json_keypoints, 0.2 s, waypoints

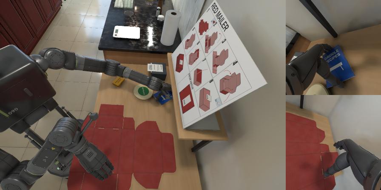R 498 50 983, 0 0 -100, 100 0 0, 96, tips 15 -12 123, 21 106 124, 4 106 125, -13 107 122, -28 104 102. L 497 627 808, 2 4 -100, -31 -95 -4, 96, tips 16 27 114, 22 -114 119, 6 -115 122, -12 -114 117, -28 -103 103. Base. Camera 668 33 1647, -29 49 -82, 80 60 7
{"right": {"points": [497.8, 50.0, 1103.3, 439.5, 49.8, 983.4, 555.5, 49.7, 983.1], "thumb": [14.9, -12.0, 123.1], "index": [21.1, 105.6, 124.2], "middle": [3.9, 106.3, 125.3], "ring": [-12.5, 106.7, 121.6], "little": [-28.2, 104.3, 102.2]}, "left": {"points": [494.4, 622.2, 927.7, 479.2, 571.7, 805.4, 514.8, 681.9, 810.4], "thumb": [15.6, 26.6, 114.3], "index": [21.7, -114.5, 119.3], "middle": [6.3, -114.9, 122.4], "ring": [-12.2, -114.3, 117.4], "little": [-27.6, -103.3, 102.8]}, "base": [0.0, 0.0, 0.000]}

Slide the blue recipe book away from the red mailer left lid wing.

{"right": {"points": [497.9, 50.5, 1103.3, 439.7, 50.5, 983.4, 555.6, 50.4, 983.2]}, "left": {"points": [492.9, 625.6, 921.4, 476.8, 572.0, 800.4, 510.3, 683.0, 802.4], "thumb": [15.8, 28.0, 113.3], "index": [21.7, -116.1, 118.3], "middle": [6.0, -115.0, 121.8], "ring": [-12.2, -115.9, 115.8], "little": [-27.6, -104.8, 101.8]}}
